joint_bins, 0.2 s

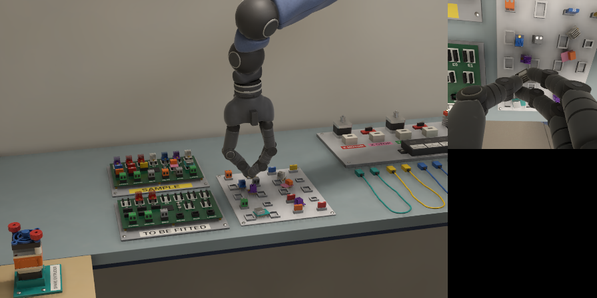R joints 119 25 -119 103 -72 22 -61, 758 -108 80, -2 -5 -100, -71 -70 5, 0, tips 0 -11 176, 15 16 179, -15 -2 173. Torso joints 525. Base. Camera 6 1234 774, 48 -79 -39, -85 -52 -1

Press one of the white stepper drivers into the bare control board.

128 106 119 103 132 136 70 0 128 128 128 128 128 128 128 128 128 129 128 128 128
